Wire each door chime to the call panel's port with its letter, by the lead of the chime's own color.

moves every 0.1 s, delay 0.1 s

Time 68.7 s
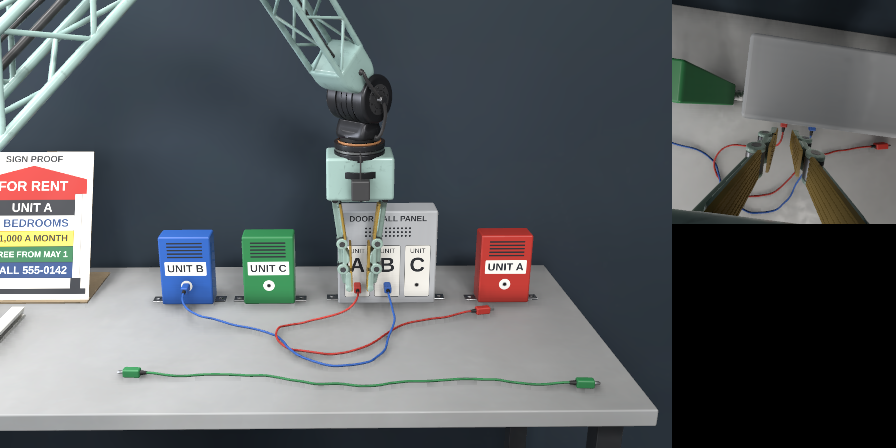C518 R511623568501600506600499498026e452461496

R519488484499514501500
R521491490499516500500
R524495494499518500500
R525497498499518500500
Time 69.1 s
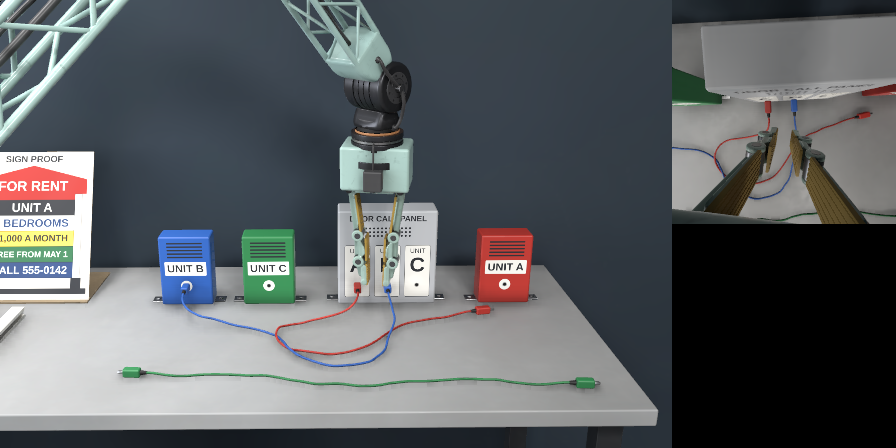C518 R522619563501600505596500470026e456460492

R525499500500517500500
R525501502500517499500
R526501502500518499500
R525501503500518499500
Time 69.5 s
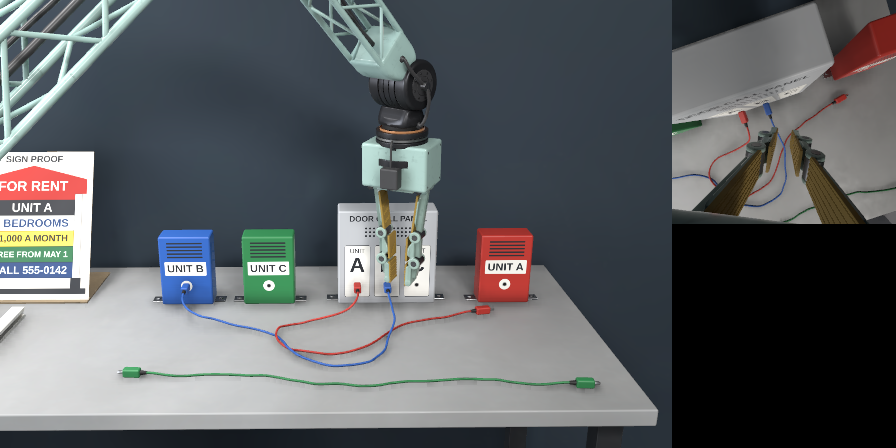C518 R531619563502600504586501449026e462465492

R525502503500518499500
R524503504500517499500
R525505504500517499500
R525505503500517499500
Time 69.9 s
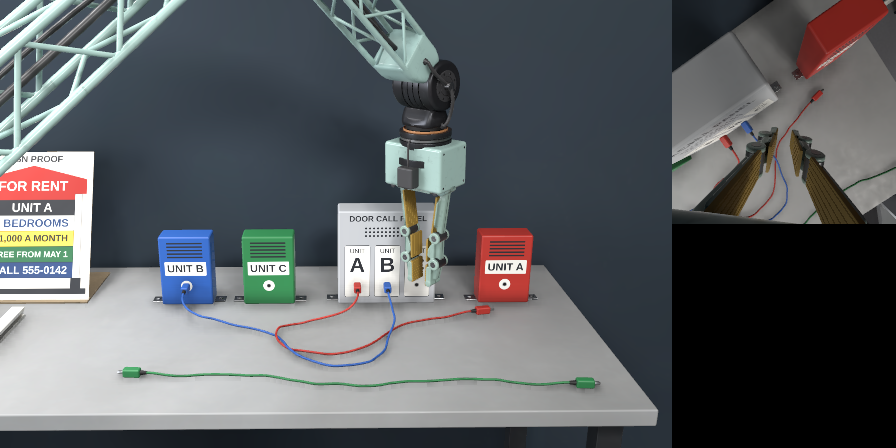C518 R542620564503600503569500428026e468472494

R524505504501518499500
R524506505501518499500
R524507505500517499500
R524508505500517499500
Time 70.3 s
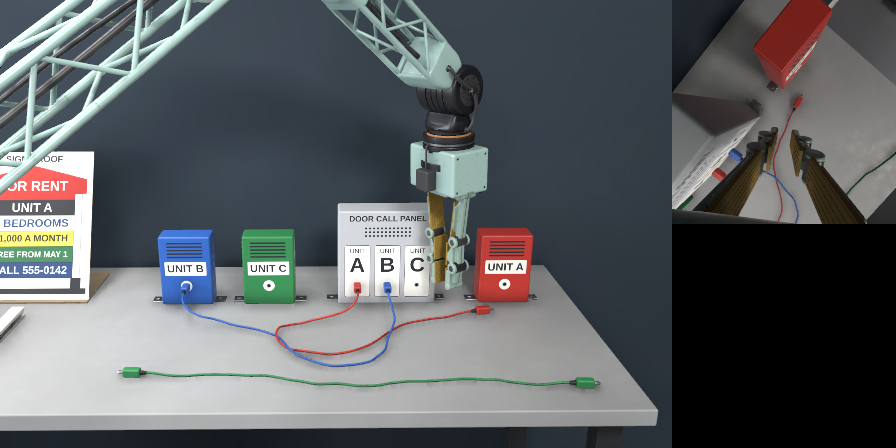C518 R553622566503600502547500412026e474480495

R523508506501517498500
R523508505501517498500
R523509505500513499500
R521509505500509499500
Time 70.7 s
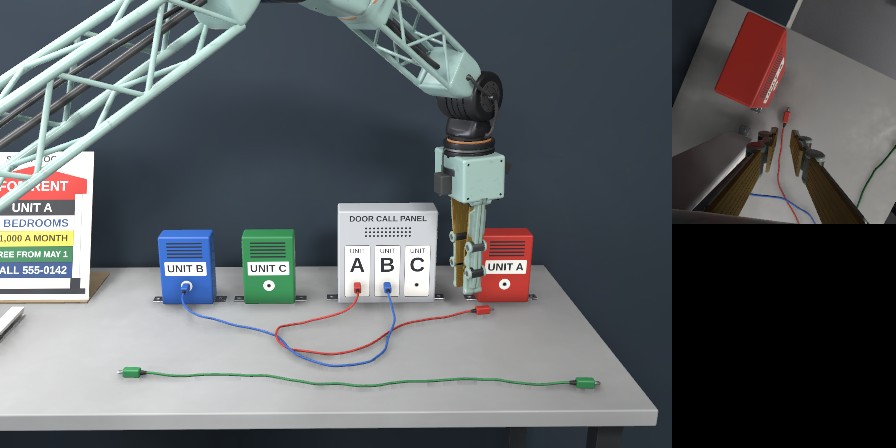C518 R563626568504600501525500403026e480490498

R512506504
R504501502501501499500
hold
hold
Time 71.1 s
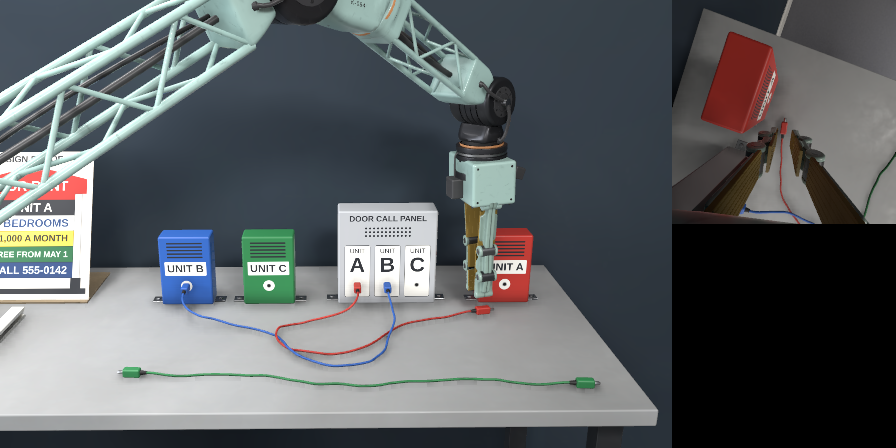C518 R566628569504600501521500402026e482493498

R499500500500500499500
hold
hold
hold
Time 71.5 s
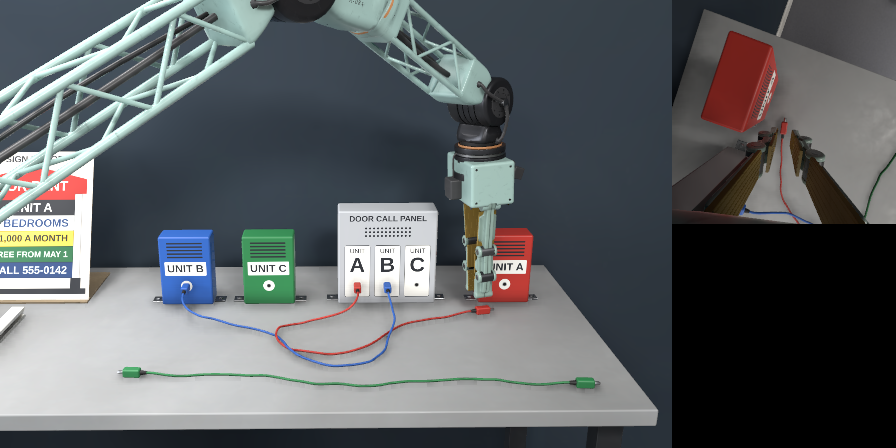C518 R566628569505600501521500402026e481493498

R500512501
R500523501
R500526501
R500518500
